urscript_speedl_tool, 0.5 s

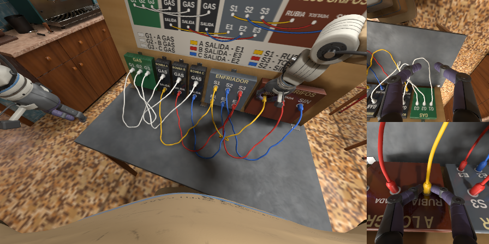R 375 394 417, 15 90 40, -94 0 34, 13, tips 0 -16 145, 0 13 145. L -362 326 249, 4 98 21, -99 0 17, 27, tips 0 22 146, 0 -22 146. Base. Head 0 54. Camera 567, 0 81 59, 100 0 0

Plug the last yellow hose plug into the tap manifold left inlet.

speedl(in_tool([0.015, -0.002, -0.064, 0.00, 0.00, 0.00]), a=5) # right
rq_move(209) # right
set_thumb([0.000, -0.010, 0.001]) # right
set_index([0.000, 0.011, 0.002]) # right
speedl(in_tool([0.001, -0.001, -0.001, 0.00, 0.00, 0.00]), a=5) # left
rq_move(200) # left
set_thumb([0.000, 0.000, 0.000]) # left
set_index([0.000, 0.000, 0.000]) # left
set_base([0.000, 0.000, 0.000])
set_head([0.00, 0.00])
